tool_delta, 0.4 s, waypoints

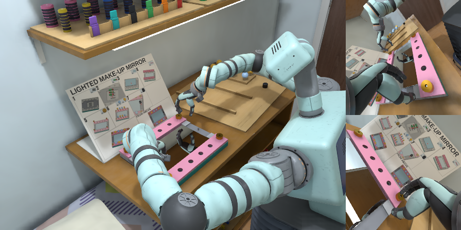R 19 673 1014, 0 100 0, -87 0 50, 38, tips 13 14 104, 18 64 106, 3 64 105. L -76 673 713, 0 100 0, -27 0 -96, 37, tips 13 -14 105, 17 -64 105, 3 -64 105. Base. Camera 754, -3 56 83, 100 5 0

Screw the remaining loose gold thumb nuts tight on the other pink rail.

R526391499501500470501t500500500i500500500m500500500 L400448500500500452501t500500500i500500500m500500500 B500500500
